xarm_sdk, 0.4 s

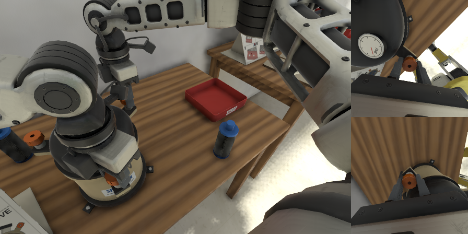R 511 -100 202, 0 0 -100, -99 -17 0, 34. L 300 -13 202, 0 0 -100, -83 -56 0, 34. Base. Camera 112 -39 507, 62 -34 -70, -48 -88 0
right.set_servo_cartesian([510.6, -100.4, 201.8, -179.9, -0.1, -80.1])
right.set_gripper_position(262)
left.set_servo_cartesian([299.5, -12.9, 201.7, -180.0, -0.2, -55.9])
left.set_gripper_position(263)
base.move(0.0, 0.0, 0.0)

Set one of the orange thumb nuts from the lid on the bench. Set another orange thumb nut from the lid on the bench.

right.set_servo_cartesian([510.6, -100.5, 203.8, -179.8, -0.1, -24.8])
right.set_gripper_position(186)
left.set_servo_cartesian([299.8, -13.0, 204.5, -179.8, -0.2, -1.1])
left.set_gripper_position(3)
base.move(0.1, 0.0, 0.0)
